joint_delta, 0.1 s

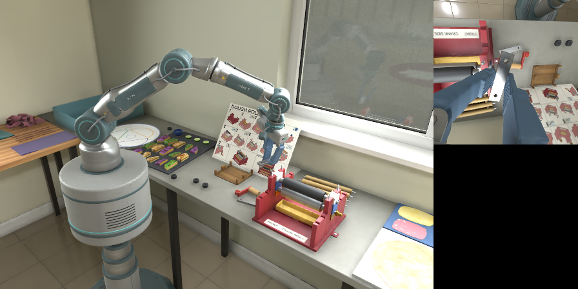R joints 128 49 64 7 72 -40, -363 -543 216, 15 1 -99, 99 0 15, 21. Torso joints 214. Base. Camera -1252 244 838, 77 -48 -43, -53 -85 0

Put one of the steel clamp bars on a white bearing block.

R505556392493568373489 B500500500
